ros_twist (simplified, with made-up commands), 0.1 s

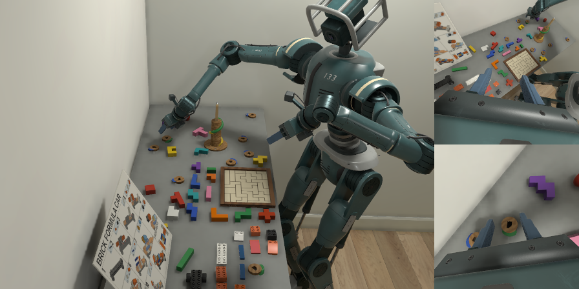R 517 -525 56, 25 -57 -79, -92 -40 0, 55. L 419 235 394, 24 -66 -71, -94 -34 0, 62. Base. Camera 1164 1367 1135, -37 -78 -50, -91 41 3

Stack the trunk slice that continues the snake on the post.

right_twist: {linear: {x: -0.005, y: -0.002, z: -0.005}, angular: {x: 0.03, y: -0.02, z: -0.04}}
right_gripper: {position: 0.055}
left_twist: {linear: {x: 0.000, y: 0.000, z: 0.000}, angular: {x: 0.00, y: 0.00, z: 0.00}}
left_gripper: {position: 0.062}
cmd_vel: {linear: {x: 0.000, y: 0.000}, angular: {z: 0.00}}
